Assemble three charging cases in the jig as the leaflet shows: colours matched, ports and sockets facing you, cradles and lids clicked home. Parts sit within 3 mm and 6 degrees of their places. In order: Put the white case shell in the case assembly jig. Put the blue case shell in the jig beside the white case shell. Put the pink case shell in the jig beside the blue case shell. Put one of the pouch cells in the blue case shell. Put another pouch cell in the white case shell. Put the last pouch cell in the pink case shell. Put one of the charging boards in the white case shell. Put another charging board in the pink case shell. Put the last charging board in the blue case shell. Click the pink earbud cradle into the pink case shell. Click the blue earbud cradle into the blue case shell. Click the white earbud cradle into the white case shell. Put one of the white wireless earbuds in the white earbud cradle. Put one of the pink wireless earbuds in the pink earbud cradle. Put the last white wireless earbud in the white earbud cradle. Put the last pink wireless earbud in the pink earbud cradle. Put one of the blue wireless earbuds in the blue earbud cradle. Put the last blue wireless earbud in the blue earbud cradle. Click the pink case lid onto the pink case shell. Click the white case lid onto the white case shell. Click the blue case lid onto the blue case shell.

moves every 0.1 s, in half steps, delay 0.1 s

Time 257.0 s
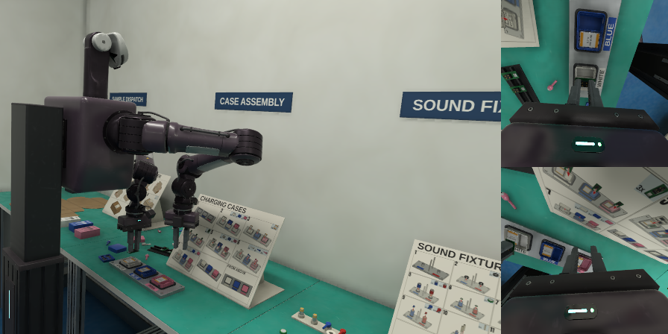C506 R441610548501600500599499488023e493514501 L399620556500600500435500424013e382521621

R431472595501414502500e450452628
R440484598500416500500
R451500602500420500500
R469520604501424502500
R490534604501430502500
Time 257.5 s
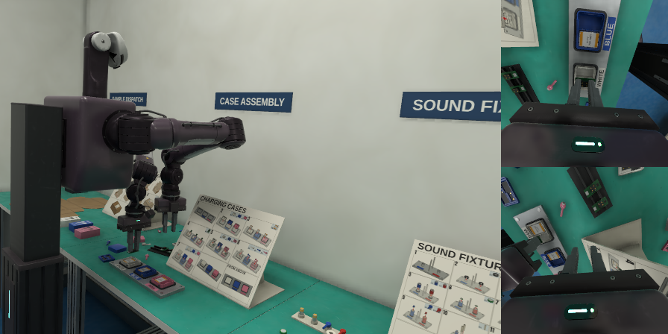C506 R425606576500600500578500563023e479506535 L399620556500600500435500424013e383520620

R501542589501442502500e457522548
R504544568501458502500
R504542541502474499500
R504534520502484499500
R501522507
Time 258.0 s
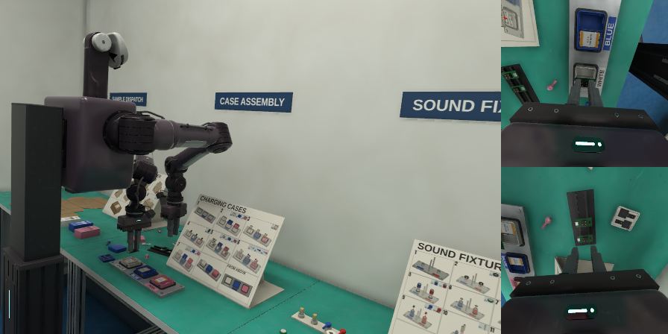C506 R426618596500600499544500590023e467511548 L399620556500600500435500424013e383520620

R500510500
R500504497
R500500497500498500500
hold
hold
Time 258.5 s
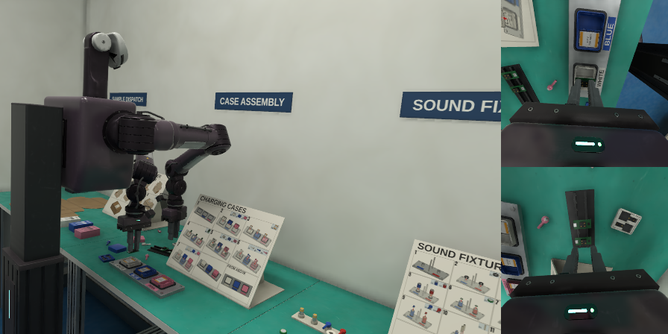C506 R426620597500600500542500591023e466512549 L399620556500600500435500424013e383520620

hold
hold
R499500496
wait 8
R500510497502502499500 L500512497
R499524496 L503524495
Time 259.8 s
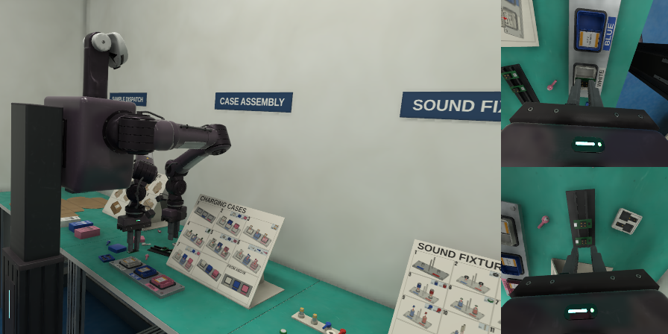C506 R426621597500600500542500591023e466512548 L399620556500600500435500424013e383520620

R497534497500502500500 L505532496
R499538498 L502534496
R499534498 L500532497
R499528498 L499526498
R497520497 L499518498
